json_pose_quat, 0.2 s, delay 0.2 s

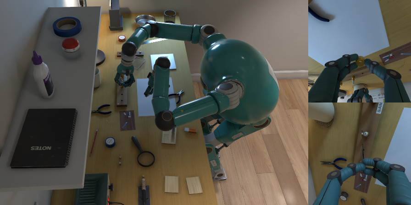R 598 -15 100, 20 7 -98, -95 -21 -21, 0, tips 0 4 134, 12 15 135, -12 14 135. L 460 35 83, 28 -13 -95, 53 85 4, 13, tips 0 19 144, 12 -11 147, -12 -11 147. Base. Camera 541 1232 1294, -6 -68 -73, -100 8 1
{"right": {"position": [0.598, -0.015, 0.100], "rotation": [0.090, -0.776, 0.621, -0.059], "gripper": 0.000, "thumb": [0.000, 0.004, 0.134], "index": [0.012, 0.015, 0.135], "middle": [-0.012, 0.014, 0.135]}, "left": {"position": [0.460, 0.035, 0.083], "rotation": [0.156, 0.277, 0.948, -0.024], "gripper": 0.013, "thumb": [0.000, 0.019, 0.144], "index": [0.012, -0.011, 0.147], "middle": [-0.012, -0.011, 0.147]}, "base": [0.000, 0.000, 0.000]}

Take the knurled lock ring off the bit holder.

{"right": {"position": [0.599, -0.015, 0.087], "thumb": [0.000, 0.021, 0.120], "index": [0.012, -0.001, 0.126], "middle": [-0.012, -0.001, 0.126]}, "left": {"position": [0.460, 0.035, 0.084], "gripper": 0.000, "thumb": [0.000, 0.014, 0.142], "index": [0.012, -0.007, 0.145], "middle": [-0.012, -0.005, 0.145]}}
